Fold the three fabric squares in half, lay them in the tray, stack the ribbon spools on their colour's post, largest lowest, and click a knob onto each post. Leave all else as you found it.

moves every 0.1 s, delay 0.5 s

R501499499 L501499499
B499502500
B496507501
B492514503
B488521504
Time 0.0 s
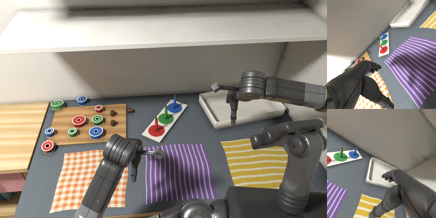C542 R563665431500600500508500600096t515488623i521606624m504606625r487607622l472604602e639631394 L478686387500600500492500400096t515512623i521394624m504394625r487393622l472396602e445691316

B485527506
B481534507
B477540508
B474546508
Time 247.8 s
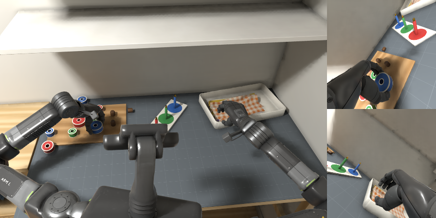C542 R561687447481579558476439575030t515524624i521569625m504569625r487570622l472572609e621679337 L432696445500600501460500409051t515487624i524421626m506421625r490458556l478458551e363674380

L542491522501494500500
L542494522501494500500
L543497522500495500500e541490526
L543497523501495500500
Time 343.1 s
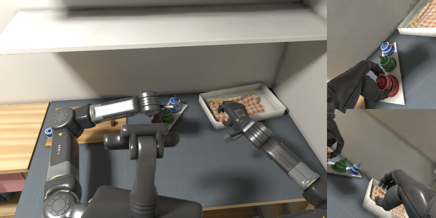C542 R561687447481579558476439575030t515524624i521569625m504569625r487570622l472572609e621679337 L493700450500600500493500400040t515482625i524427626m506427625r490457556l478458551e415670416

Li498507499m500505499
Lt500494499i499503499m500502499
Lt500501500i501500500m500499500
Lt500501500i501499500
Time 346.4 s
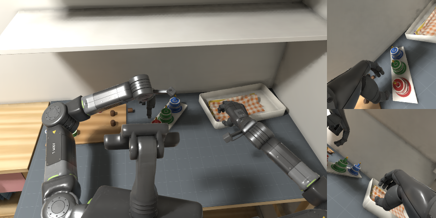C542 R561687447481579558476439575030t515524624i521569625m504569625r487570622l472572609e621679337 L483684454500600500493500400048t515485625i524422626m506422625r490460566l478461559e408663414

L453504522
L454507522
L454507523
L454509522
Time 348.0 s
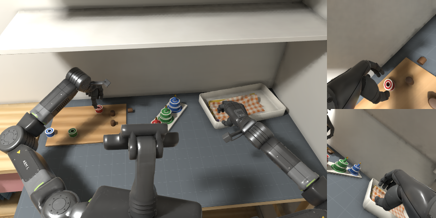C542 R561687447481579558476439575030t515524624i521569625m504569625r487570622l472572609e621679337 L426698482500600500492500400048t515485625i524422626m506422625r490460566l478461559e378674398

L501499499
hold
L501499499
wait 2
L500502499
L500506499
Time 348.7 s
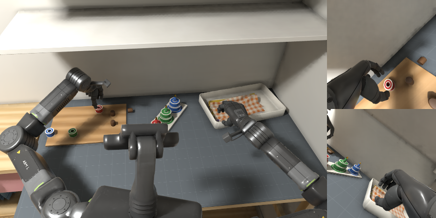C542 R561687447481579558476439575030t515524624i521569625m504569625r487570622l472572609e621679337 L426698482500600500492500400048t515485625i524422626m506422625r490460566l478461559e378674398

L500512499
L500515499
L500517499500500499500
L500517499
L500514499
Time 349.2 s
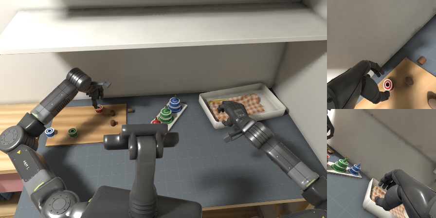C542 R561687447481579558476439575030t515524624i521569625m504569625r487570622l472572609e621679337 L426699482500600500492500400048t515485625i524422626m506422625r490460566l478461559e378674398

L500509499
L500504499
hold
hold
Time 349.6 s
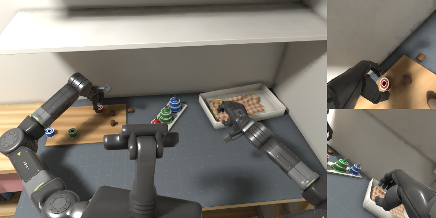C542 R561687447481579558476439575030t515524624i521569625m504569625r487570622l472572609e621680337 L427705482500600500492500400048t515485625i524422626m506422625r490460566l478461559e377677397

hold
Lt500497500i500503500m500502500
Lt500495500i500505500m500505500
Lt500495500i500506500
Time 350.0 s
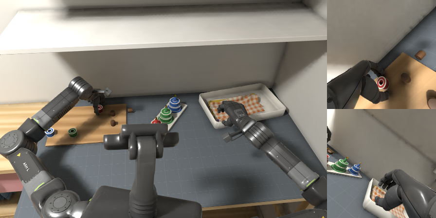C542 R561687447481579558476439575030t515524624i521569625m504569625r487570622l472572609e621679337 L427708482501600500492500400048t515485625i524422626m506422625r490460566l478461559e376678397

Lt500495500i500506500m500504501
Lt500495500i500506500m500504501
Lt500495500i500506500m500505500
Lt500495500i500506500m500506500
Lt500500499i500501500m500506500
Lt500495499i499503499m500502499
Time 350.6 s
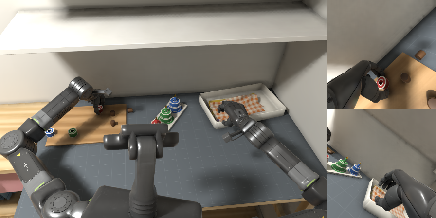C542 R561687447481579558476439575030t515524624i521569625m504569625r487570622l472572609e621679337 L427708482501600500492500400037t515480625i524429626m506427625r490460566l478461559e376678397

Lt501487497i499506498m500503498r500500498l501500499
Lt502480496i499508498m500506497r500500497l501500497
Lt502481495i499509497m500508497r500500497
Lr500500497l501499497
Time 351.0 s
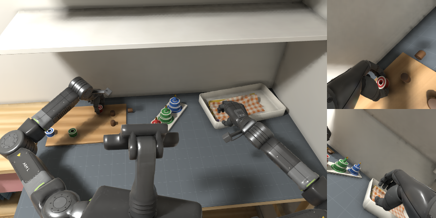C542 R561687447481579558476439575030t515524624i521569625m504569625r487570622l472572609e621679337 L427708482501600500492500400031t515478625i524433626m506432626r490460566l478461559e376678397

Li498510497r500500497
Lr500500497l500499498
Lr500500497l500500498
hold
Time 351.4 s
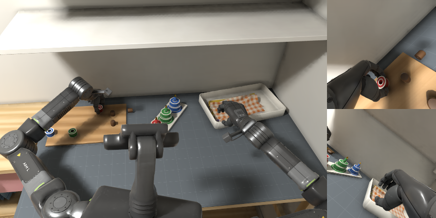C542 R561687447481579558476439575030t515524624i521569625m504569625r487570622l472572609e621680337 L427708482501600500492500400028t515476624i524433626m506431625r490460563l479461557e376678397

Lt501482496i499510498r500499498l500499498
hold
hold
L500490499r500499498l500499499
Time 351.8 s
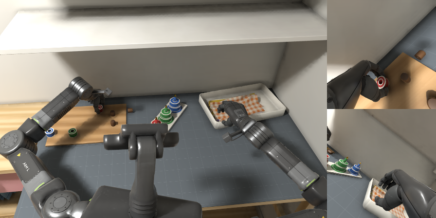C542 R561687447481579558476439575030t515524624i521569625m504569625r487570622l472572609e621679337 L427708482501600500492500400028t515476624i524433625m507432625r490460560l479460554e376678397

L500480499
L503466498
L507460496r500498499e508483507
L519462492
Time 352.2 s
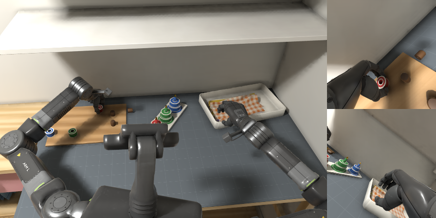C542 R561687447481579558476439575030t515524624i521569625m504569625r487570622l472572609e621679337 L427708482501600500492500400028t515476624i524434626m507432625r490459558l478459552e376678397

L530469488
L539478484500500501500
L542482483
L543485481
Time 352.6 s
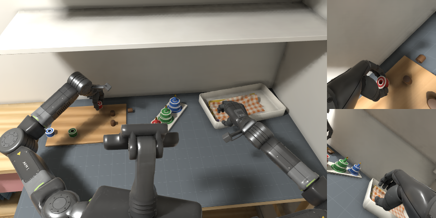C542 R561687447481579558476439575030t515524624i521569625m504569625r487570622l472572609e621679337 L427698481501600500492500400028t515476624i524434626m507432625r490458556l478458551e378674398

L542488479
L541490478e518492511
L541490477e520490511
L541491477e523489512
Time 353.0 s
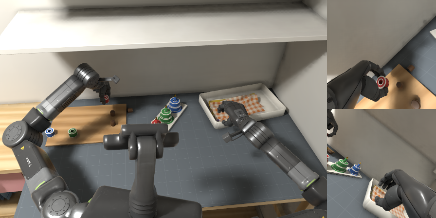C542 R561688447481579558476439575030t515524624i521569625m504569625r487570622l472572609e621679337 L440689476500600500492500400028t515476624i524434626m507432625r490457556l478458551e384670402

L541493477
L541494477
L541495477
L542496477
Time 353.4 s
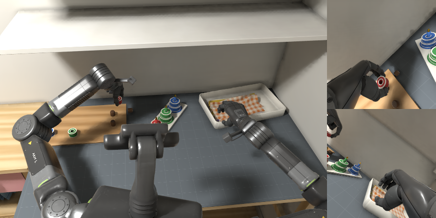C542 R561687447481579558476439575030t515524624i521569625m504569625r487570622l472572609e621679337 L456685468500600500492500400028t515476624i524434626m507432625r490457556l478458551e391667407

L542498478
L542502479e532494510
L540506480e530494508
L532508484e525497506
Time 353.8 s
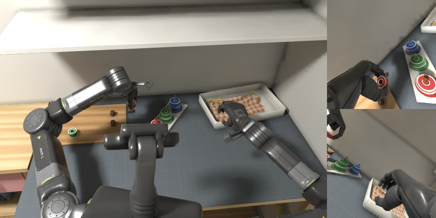C542 R561688447481579558476439575030t515524624i521569625m504569625r487570622l472572609e621679337 L472683460500600500492500400028t515476624i524434626m507432625r490457556l478458551e400664411

L522506489e520502505
L511503494e511503503
hold
Lt503482495i498510497
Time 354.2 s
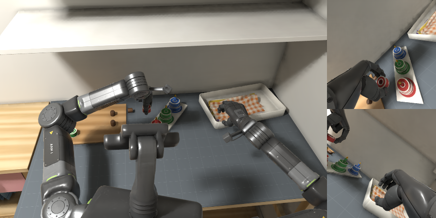C542 R561688447481579558476439575030t515524624i521569625m504569625r487570622l472572609e621679337 L488684452500600500492500400028t515476624i524434626m507432625r490457556l478458551e412662415

hold
hold
hold
hold
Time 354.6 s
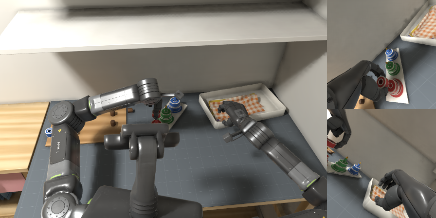C542 R561688447481579558476439575030t515524624i521569625m504569625r487570622l472572609e621679337 L494686449500600500492500400028t515476624i524434626m507432625r490457556l478458551e417662416

L498499500
L497499500
hold
hold
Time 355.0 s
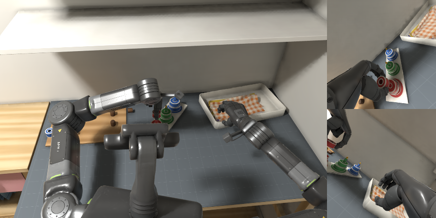C542 R561687447481579558476439575030t515524624i521569625m504569625r487570622l472572609e621679337 L494686449500600500492500400028t516476624i524433626m507432625r490457556l478458551e417662416

hold
L499500499t501482495
L499502499
L499504499
L499505499
L499505499
L499505499
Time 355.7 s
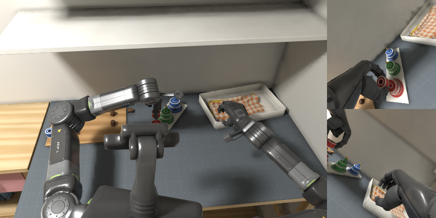C542 R561687447481579558476439575030t515524624i521569625m504569625r487570622l472572609e621679337 L494686449500600500492500400028t516476624i524433626m507432625r490457556l478458551e416662416

L499505500
L499506500
L499506499
L499506499
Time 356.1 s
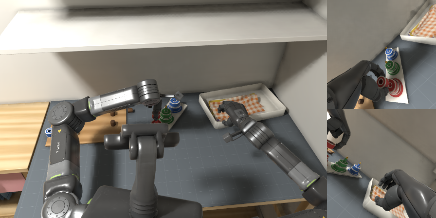C542 R561687447481579558476439575030t515524624i521569625m504569625r487570622l472572609e621679337 L494688449500600500492500400028t516476624i524434626m507432625r490457556l478458551e416663416

L499505499
L499505499
L499505499
L499506499
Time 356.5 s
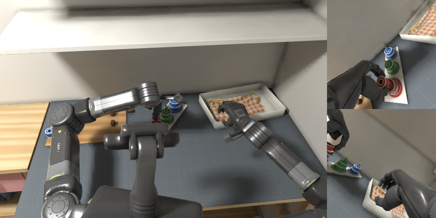C542 R561687447481579558476439575030t515524624i521569625m504569625r487570622l472572609e621679337 L494690450500600500492500400028t516476624i524434626m507432625r490457556l478458551e416665416

L499506500
L499506499
L498505499
L499505499t500482495
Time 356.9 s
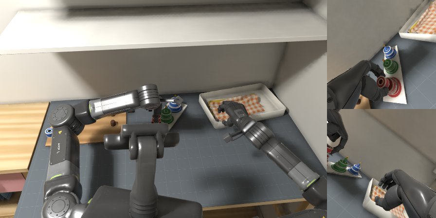C542 R561687447481579558476439575030t515524624i521569625m504569625r487570622l472572609e621679337 L494693449500600500492500400028t516476624i524434626m507432625r490457556l478458551e416666416

L499505500
hold
hold
hold
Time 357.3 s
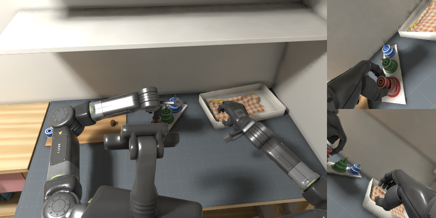C542 R561687447481579558476439575030t515524624i521569625m504569625r487570622l472572609e621679337 L494695449500600500492500400028t516476624i524434626m507432625r490457556l478458551e415668416

Lt501490498i499505499m500504499
Lt500499500i500501500m500501500
Lt500501500i500499500m500499500
Lt500501500i500498500m500498500
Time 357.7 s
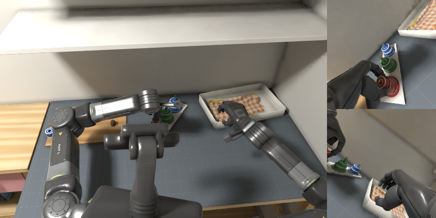C542 R561687447481579558476439575030t515524624i521569625m504569625r487570622l472572609e621679337 L494697450500600500492500400028t514476624i524434626m507431625r490457556l478458551e415668417

Lt500501500i500497500m500498500
Lt500502500i500497500m500497500
Lt501507500i500490500m500491500r500501502l500501501
Li500491500m500489500r500502506l501502505
Lm500491500r500501504l500501503
Lm500499500r500503504l501501505
